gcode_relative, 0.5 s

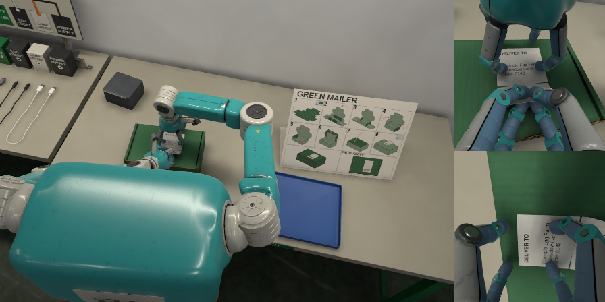R 477 -7 946, 14 0 -99, -67 73 -10, 65, tips 0 -40 123, 39 0 123, 0 39 123, -40 0 123. L 393 -3 952, 79 -26 -56, 25 -69 68, 3, tips 0 8 123, 8 0 124, 0 -8 123, -8 0 124. Base. Camera -297 -189 1983, 57 -1 -82, 7 -100 6

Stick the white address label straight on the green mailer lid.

T1 G91 G1 X0.0 Y0.0 Z0.0 A0.0 B0.0 C0.0 S68.1
T1 M100 (middle) 0.0 1.7 0.0
T2 G91 G1 X0.0 Y0.0 Z0.0 A0.0 B0.0 C0.0 S21.6
T2 M100 (thumb) 0.0 8.1 0.8
T2 M100 (index) 8.7 0.0 -0.6
T2 M100 (middle) 0.0 -12.3 0.0
T2 M100 (ring) -10.9 0.0 0.2
